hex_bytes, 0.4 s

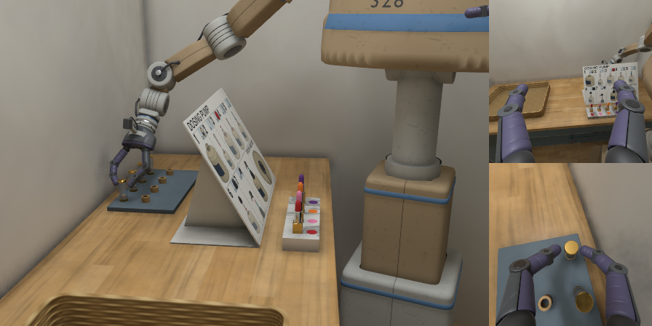R -309 431 1214, -27 72 -64, -92 0 39, 28, tips 0 -22 146, 0 22 147. L 367 25 813, -97 15 17, 18 3 98, 126, tips 0 75 146, 0 -74 147. Base. Camera 1354, 0 30 95, 100 1 0

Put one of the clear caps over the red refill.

7ED808820800800800F948008598058007A1805800800800800800800000800800800800800800800800800
